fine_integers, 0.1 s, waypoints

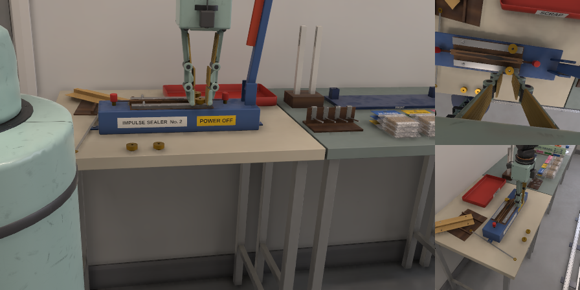R 601 -395 99, 0 0 -100, 0 -100 0, 29. Base. Camera -530 -195 408, 91 -20 -36, -20 -98 4
60149,-39472,9910,-31401,-32,-42,2894,0,0,0

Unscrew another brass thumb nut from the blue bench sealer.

64080,-40056,9951,-31391,-65,57,2595,-32,7,13
